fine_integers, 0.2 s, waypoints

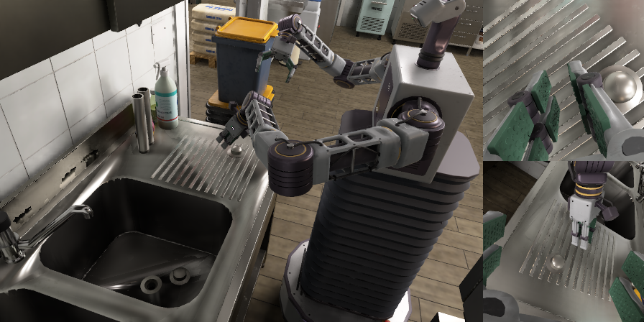R 502 -135 1149, 5 81 -58, 97 11 23, 112. L 614 64 945, 50 -20 -84, -36 -93 1, 22. Camera 278 1110 1677, 20 -77 -60, -95 -29 7
50165,-13548,114870,-15010,-18816,-10092,11191,61430,6409,94472,28662,-5254,8325,2209

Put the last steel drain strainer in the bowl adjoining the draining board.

50169,-13569,114863,-15013,-18823,-10101,11194,59607,3381,93824,28264,-6348,8383,5277
